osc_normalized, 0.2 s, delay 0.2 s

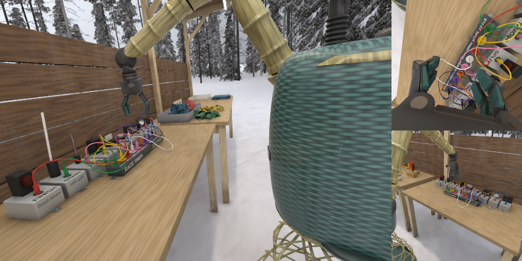R 756 -188 244, 4 -14 -99, 97 25 0, 80. Base. Camera 251 591 368, 28 -92 -26, -96 -26 -9

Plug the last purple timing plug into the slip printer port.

[-0.009, -0.002, 0.001, 0.000, 0.000, 0.000, -0.43, 0.000, 0.000, 0.000]
